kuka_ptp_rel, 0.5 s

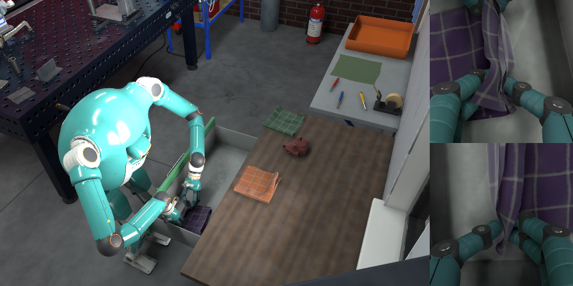R joints 65 50 -79 120 43 -69 86, 334 -94 605, 7 16 -98, 100 5 8, 0, tips 0 -7 143, 12 7 145, -12 9 145. L joints 41 41 -51 112 53 -58 47, 340 20 609, 1 -56 -83, -98 17 -13, 0, tips 0 9 144, 12 -7 145, -12 -9 146. Torso joints 397. Base. Camera 958 -872 2078, -32 64 -70, 91 42 -4

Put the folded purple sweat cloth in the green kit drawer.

R: PTP_REL {A1 -0.28, A2 -0.10, A3 -0.07, A4 -0.06, A5 0.63, A6 0.02, A7 -0.16}
R: GRIP(19.8)
R: SET_thumb({thumb_x 0.0, thumb_y -30.6, thumb_z 12.0})
R: SET_index({index_x 0.0, index_y 26.0, index_z 9.5})
R: SET_middle({middle_x 0.0, middle_y 25.6, middle_z 8.6})
L: PTP_REL {A1 -0.44, A2 0.02, A3 -0.16, A4 0.37, A5 -0.14, A6 -0.14, A7 0.30}
L: GRIP(18.8)
L: SET_thumb({thumb_x 0.0, thumb_y 30.4, thumb_z 12.5})
L: SET_index({index_x 0.0, index_y -25.3, index_z 8.5})
L: SET_middle({middle_x 0.0, middle_y -26.1, middle_z 8.7})
